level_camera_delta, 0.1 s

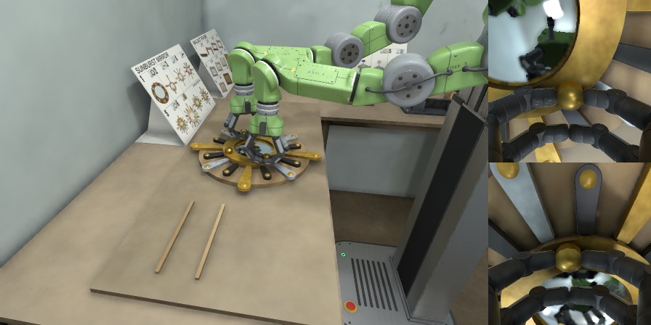R 2 446 890, 2 100 -7, 97 0 25, 19, tips 19 -18 131, 18 17 131, -18 7 127, -18 -8 127. L 58 447 734, -2 100 -7, 95 -1 -32, 18, tips 19 17 131, 18 -17 131, -18 -7 127, -18 6 127. Base. Camera 1304, 0 52 85, 100 0 0

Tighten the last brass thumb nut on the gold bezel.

R490500502500560500486t500504498i500494497m500504502r500496502 L492500505501558501486t500496498i500505498m500496502r500503501 B500500500
